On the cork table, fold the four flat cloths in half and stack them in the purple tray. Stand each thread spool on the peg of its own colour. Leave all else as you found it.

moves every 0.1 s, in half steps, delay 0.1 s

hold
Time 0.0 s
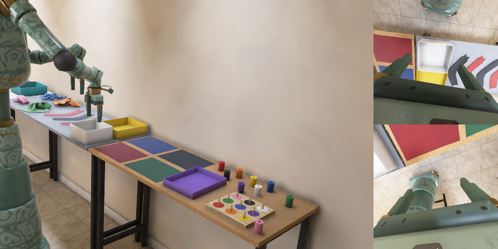C517 R393641723500600500562500422110e376561658 L355622783499600501438499578110e284575777

Le498498510
Le499496525
Le497494532
hold
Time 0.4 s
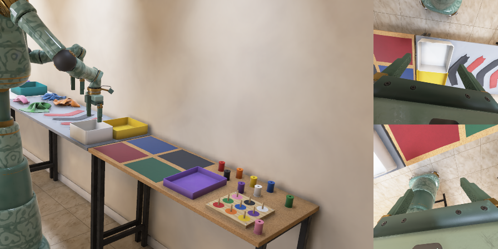C517 R393642723500600500562500422110e376561658 L355622783499600501438499578110e284575779

hold
hold
R499498499 L499498499
B500498500
B501493500
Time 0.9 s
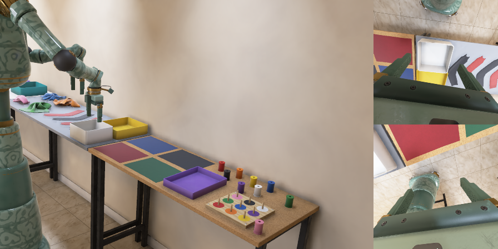C517 R393641723500600500562500422110e376561658 L355622783499600501438499578110e284574781

B503485500
B504478500
B505471500
B507465500
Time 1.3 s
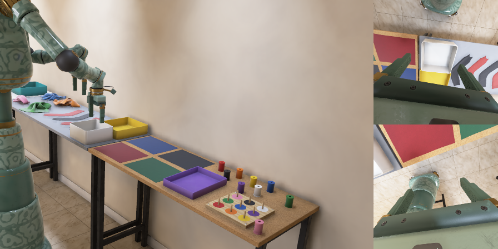C517 R398641718500600500562500422110e380561654 L360622779500600500438499578110e288574778

B508460500
B508456500
B509452499
B509448499
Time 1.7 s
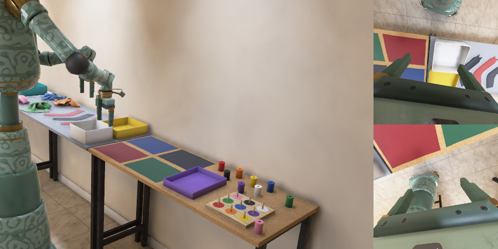C517 R412641707500600500562500422110e393561643 L374622767499600500438499578110e300574767

B510445500
B510444500
B511444500
B510444500
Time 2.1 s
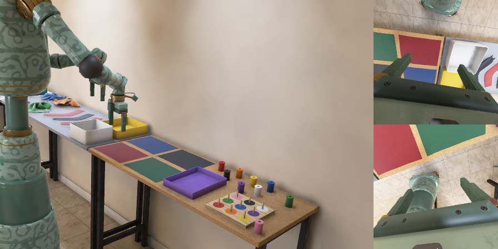C517 R430641690500600500562500422110e410561628 L392622751499600501438499579110e318574751

B510445500
B509448499
B509451499
B508455500
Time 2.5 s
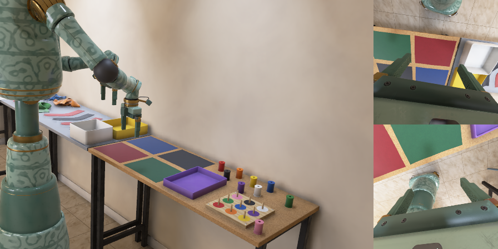C517 R447642675499600500562500422110e428561612 L409622735499600501438499579110e336574736

B508460500
B507465500
B505471500
B504478500
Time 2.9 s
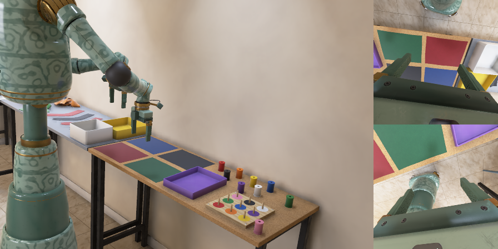C517 R460642664499600500562500422110e441561600 L422622724499600501438499579110e349574724

B503485500
B502492500
hold
hold
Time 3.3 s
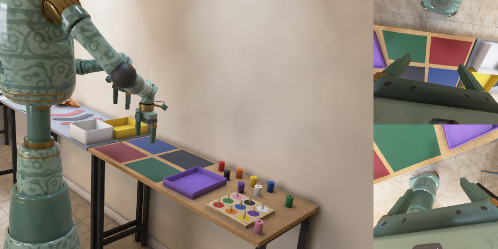C517 R464642660499600500562500422110e446561596 L426622721499600501438499579110e354574719

hold
hold
hold
hold
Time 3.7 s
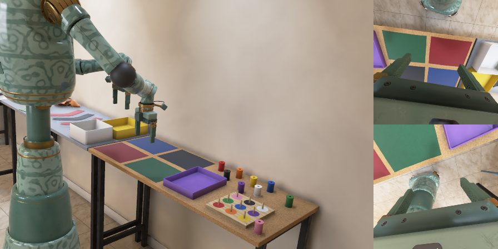C517 R464641660500600500562500422110e446561596 L426622721499600501438499579110e354574719

hold
hold
hold
R500498500e503506497 L500498500e501510499
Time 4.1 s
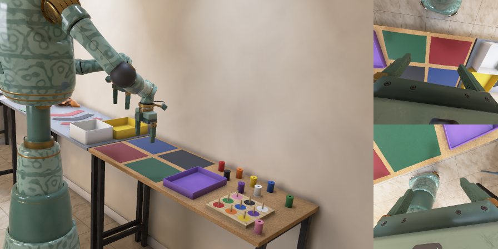C517 R464641661500600500562500422110e446561596 L426622721499600500438499579110e354574719

Re507512493 Le503520494
Re510518491 L499498499e503530492
Re510520491 Le505532490
Re510522491 Le508532490
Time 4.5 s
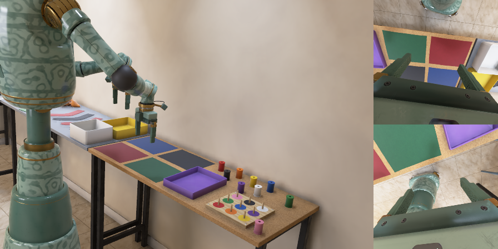C517 R464641661500600500562500422110e448563595 L426622721499600500438499579110e355578718

Re509520492 Le509530489
R501500499e507516493 L500500500e508524490
Re504510496 Le505516493
hold
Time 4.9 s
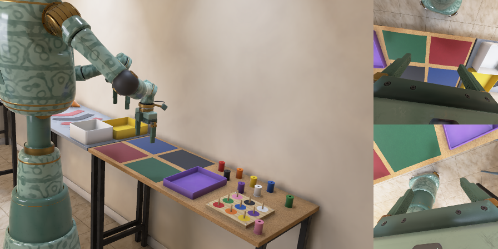C517 R464641660500600500562500422110e449567593 L426622721499600501438499579110e356584716

hold
hold
L500500503500502500500
L501498504500504500496
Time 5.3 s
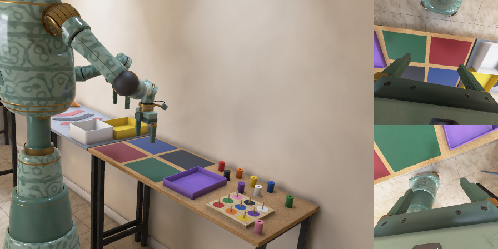C517 R464641660500600500562500422110e450568593 L426622721499600500438499579110e356585716

L501496510500508500500
L502496514500514500496
L503494521500518500500
L504492526500522500494
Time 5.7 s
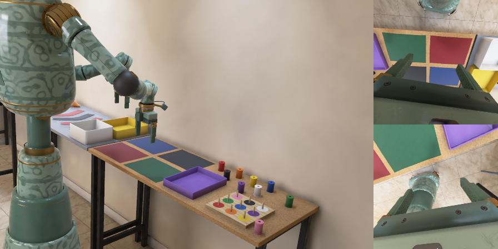C517 R464641660500600500562500422110e450568593 L427621723499600500445499583102e357584718

L506490530500528500500
L507490532500532500494
L508488536500534500500
L507488537500536500494
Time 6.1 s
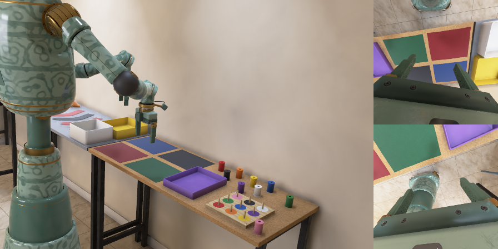C517 R464641660499600500562500422110e450568593 L428619730499600500463499593090e358582723

L507488537501538499500
L507488537501538499494
L507488537500536500500
L509486537500536500493
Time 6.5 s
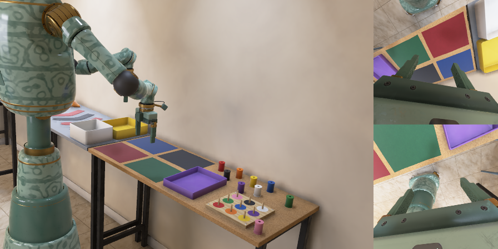C517 R464641660499600500562500422110e450568593 L430617738500600501490499599078e359579730

L508488536500536500500
L507488537500536500494
R497498503 L507488537500538500500
R496496504 L508488536500538500494
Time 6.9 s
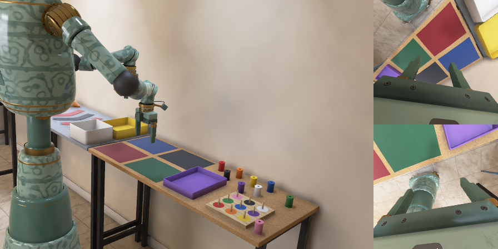C517 R464641660500600500562500422110e450568593 L431615746499600501517500599065e361574736

R492496510 L507488537501538499500
R491494514501500499496 L508486536501536499494
R486492518 L508488536500536500500
R483490523501498499500 L507488534500536500496
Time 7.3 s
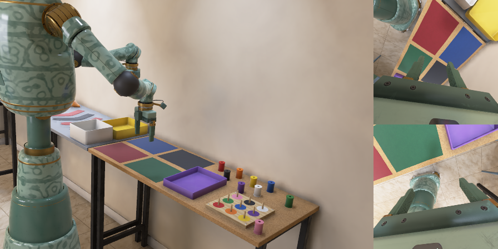C517 R462640663500600500562500422106e450568594 L433612754500600501543499590053e363570741

R480488529501498499497 L505488533500538500500
R477484534501500499493 L506490527499538499497
R474482540503498497500 L504492523500538500500
R472482544503498497496 L502494517501536499500
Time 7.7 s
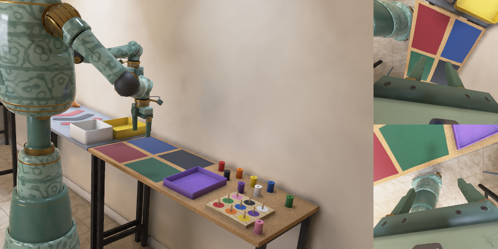C517 R458638669501600501563500422099e450569598 L435610760500600500566500575046e365565744

R469480547503498497500 L501496510501536499500
R468478548502498496496 L501498507500538500500
R466478549 L501498504500538500500
R466480549503498497495 L500498500500536500500
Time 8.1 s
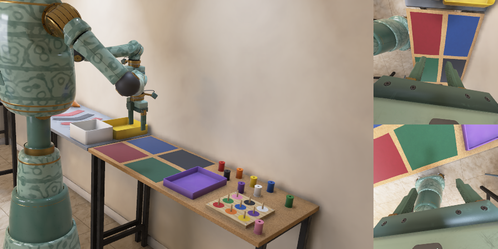C517 R452634679504600503564500423091e449571605 L435609762500600500584500554046e365563746

R468478551 L499500499500536500500
R466478549503498497496 L499498499500538500500
R466478549503498497500 L499498499500538500500
R466478549503498497496 L500500500501536499500
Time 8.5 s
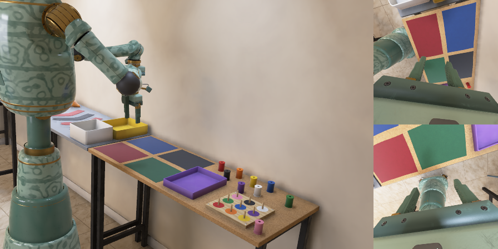C517 R445629690505600505565500424082e448572615 L435609762500600500596500529046e365562747

R466480549503498497500 L500500500501536499500
R466480549503498497495 L499500499500536500500
R466478549503498497500 L499498499500536500500
R466478549503500497496 L500498500500538500500
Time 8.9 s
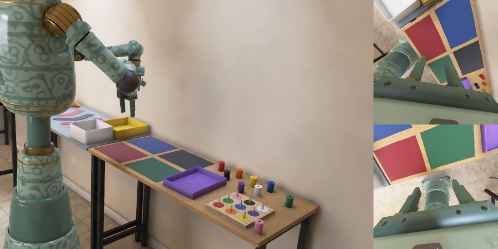C517 R438625701507600506566500425073e446572625 L435609762500600501600500502046e365562747

R466478549503500497500 L500498500500538500500
R465478551503498497495 L499500501500536500500
R466478549503498497500 L497500500500536500500
R466478549503498497496 L499498499500536500500
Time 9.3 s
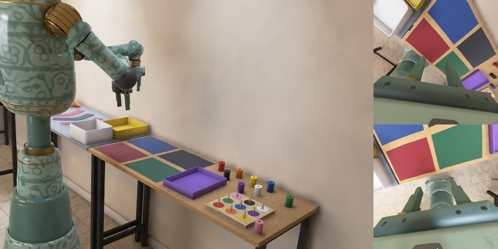C517 R431621711509599508567500426064e443571636 L435609762500600501597500475046e365562748

R466478549503498497500 L500498500500538500500
R466478549503498497496 L500498500500538500500
R468480548503498497500 L499500499500536500500
R468478548503498497496 L499500499500532500500
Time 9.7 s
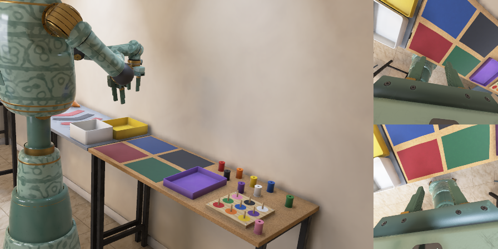C517 R424617722511599510568500426056e438568647 L435609762500600500586500449046e365561749

R466478546503498497500 L499500499500528500500
R468480545503498497497 L500498500499524499500
R472482541503498497500 L501498499499520499500
R475484536503498497500 L501498499500516500500
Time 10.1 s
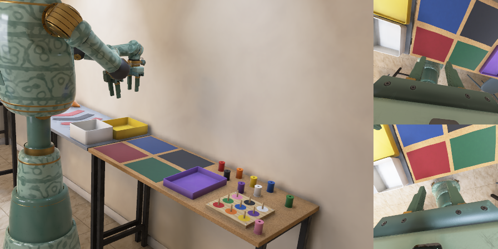C517 R418613732513599512569500427049e433565656 L435609763500600500574500433046e364561749

R480486529 L499500499500510500500
R483488526501500499496 L499500499500506500500
R486490521501500499500
R489492515
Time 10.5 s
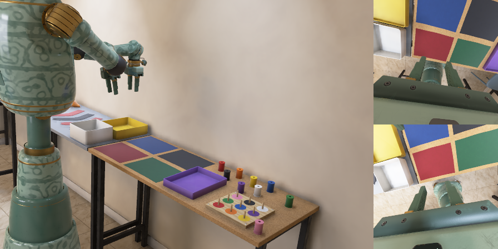C517 R414610738514598513569500428045e428562663 L435610762500600500569500428046e364561749

R492494510
R494496505503500500500
hold
hold
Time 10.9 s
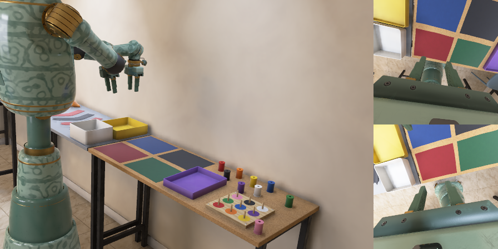C517 R412609740514598514569500428045e426561665 L435610762500600500569500428046e364561749

hold
R500502500 L499500499
R500508500e497512500 L499508499e500510500
R499518499e496524501 L500518500e500520503
R499528499e497534500 L500528500e500530503
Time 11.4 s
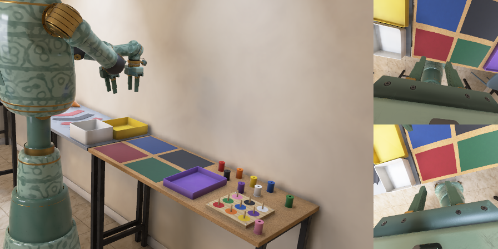C517 R412610741514598514569500428045e426562665 L435610762500600500569500428046e364561749

R500536500e497542500 L500534500e498536504
R500544500e496548501 L499544499e498542504
R500552500e494550500 L500552500e500546503
R500550500e497548500 L499552501e500546503
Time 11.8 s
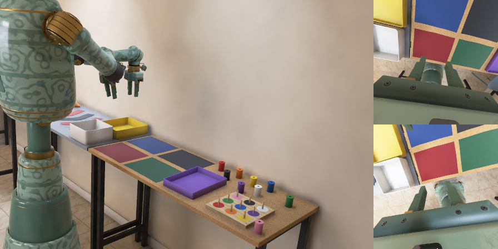C517 R412618740514598514569500428045e425571664 L435618762500600500569500428046e364569750

R499544499e500546500 L500544500e500544503
R499540499e500546500 L499540499e500542506
R501538499e500544500 L499538499e500542506
R500538500e500544503 L500540500e501542504
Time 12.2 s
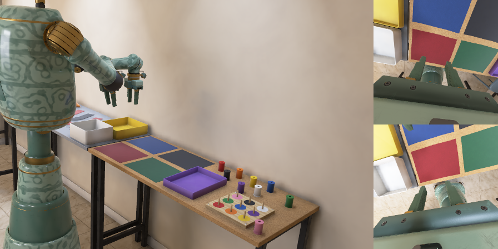C517 R412628741514598514569500428045e425581664 L435628762500600500569500428046e364578750

R499538499e501544501 L500538500e501542504
R499538499e501544501 L500538500e500542506
R500542500e501546501 L499540499e500542506
R500542500e500546503 L499542499e500544506
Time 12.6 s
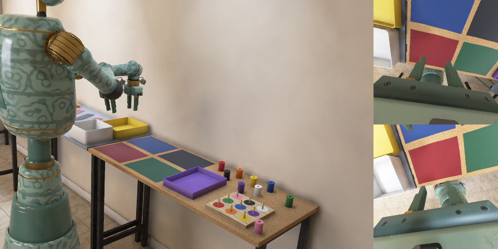C517 R412636740514598514569500428045e425590664 L435637763500600500569500428046e364587751

R499540499e501546501 L499540499e500544506
R499536499e501544501 L500536500e501542507
R500540500e501546501 L500540500e501542507
R500540500e503546503 L500540500e501544507
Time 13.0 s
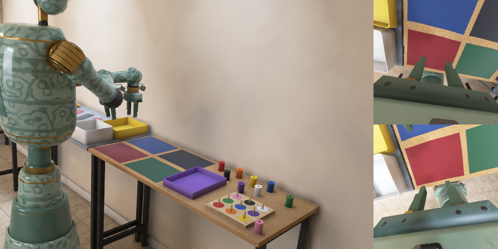C517 R412645740514598514569500428045e425600665 L435645762500600500569500428046e364597753

R500540500e503548503 L500540500e501546507
R501540499e503548503 L500540500e500544508
R499540499e501548501 L499542499e500544508
R499540499e503546503 L499538499e501542510
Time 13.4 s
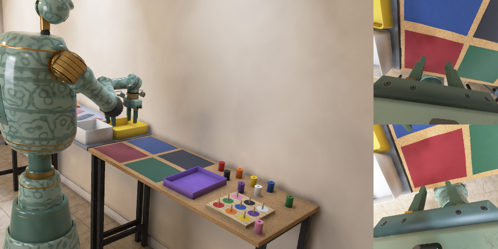C517 R412654741514598514569500428045e426610665 L435654762500600500569500428046e364606754

R499540499e501546504 L499538499e501542510
R500538500e503546503 L500536500e501540510
R500536500e501546504 L500538500e501540513
R500536500e501548504 L499538499e501540513
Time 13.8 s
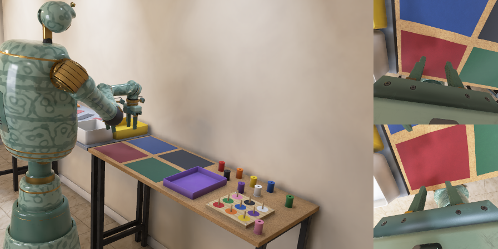C517 R412663740514598514569500428045e426620665 L435663762500600500569500428046e363615756

R499538499e501548504 L499538499e499540514
R499532499e501548504 L500530500e501538516
R500522500e501540504 L500520500e502530517
R500510500e498526504 L499510499e499514514
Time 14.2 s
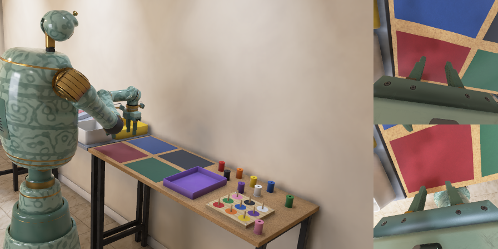C517 R412670740514598514569500428045e427630666 L435671762500600500569500428046e363624759

Le500500508
hold
hold
hold
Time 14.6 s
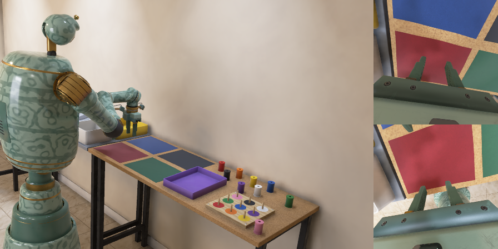C517 R412671741514598514569500428045e427633666 L435672762500600500569500428046e363625762

hold
R499506499 L500506500
R499514499 L500514500
R501526499 L497524500
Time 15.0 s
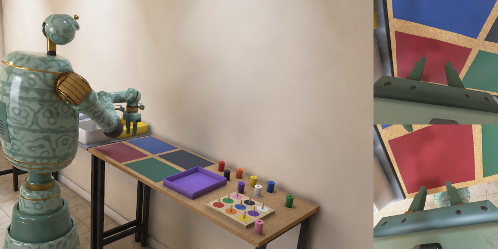C517 R412672741514598514569500428045e426633666 L435672762500600500569500428046e363625761

R501536499 L496534501
R501540499 L496542501
R501542499 L497542503
R500542497500498500500 L497542503
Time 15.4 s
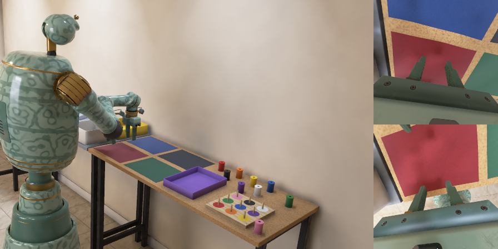C517 R412679740514598514569500428045e426635665 L435679763500600500569500428046e363628760

R499542499 L496542501
R500540500 L497542500
R500538500 L499538501
R501528499 L499528501
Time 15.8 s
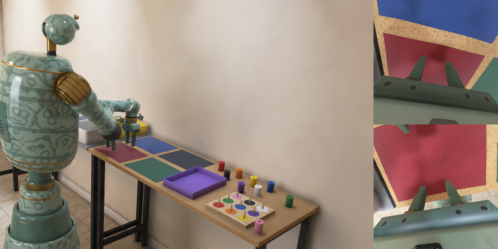C517 R413688740514598514570500428045e425637664 L434688763500600500569500428046e362630757

R499518499 L499518501
hold
R499502499
hold
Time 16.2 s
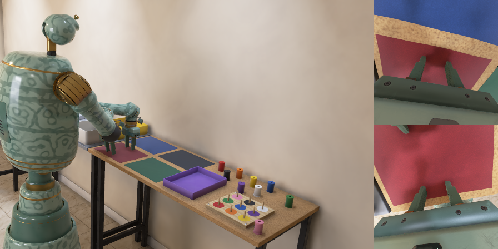C517 R413692740514598514570500428045e424637663 L434693763500600500569500428046e362631756

hold
R500502500 L499502499
R500504500 L499506499
R499506499 L500506500
